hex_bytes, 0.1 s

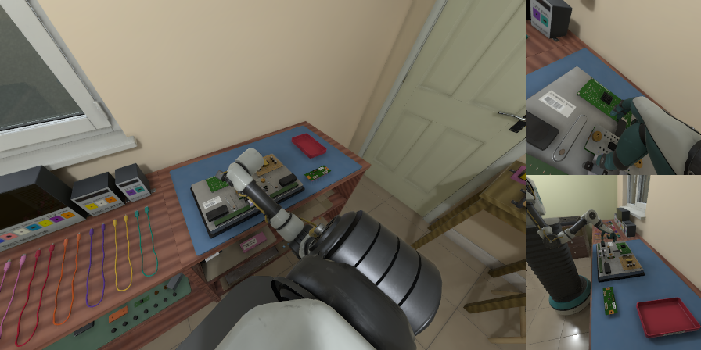R -105 575 503, 0 100 -1, -51 1 86, 75, tips 15 1 124, 24 89 126, 6 93 125, -10 40 66, -21 39 60. Base. Head -46 46. Camera 713, 0 72 69, 100 0 0

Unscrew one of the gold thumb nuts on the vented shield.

8117FC85F80080080072280082F8018008008008007DB800800800800800800800800800800800800
